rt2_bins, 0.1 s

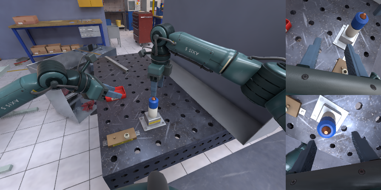R 527 -12 211, 0 0 -100, 93 -37 0, 66. L 474 156 218, 54 -54 -65, -70 -71 0, 44. Base. Head 6 39. Camera 115 9 505, 77 8 -63, 10 -100 0

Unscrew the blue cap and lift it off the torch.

0 126 130 120 128 128 114 109 128 128 128 128 128 128 152 128 128 128 128 128
